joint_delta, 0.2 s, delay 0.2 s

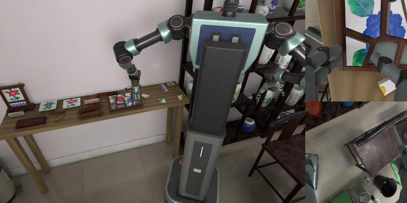R joints -52 52 140 0 -71 127, 273 -381 208, 40 -28 -87, 9 -94 34, 126, tips 0 -75 146, 12 74 147, -12 74 147. L joints -48 60 91 59 -42 -146, 173 539 45, 0 0 -100, 84 54 0, 46, tips 0 33 145, 12 -31 147, -12 -31 146. Torso joints 902. Base. Camera -965 67 946, 77 23 -60, 28 -96 0

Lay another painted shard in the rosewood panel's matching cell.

R499502500500501503500 L496518606428445788509t500504500i500495500m500496500 B500500500
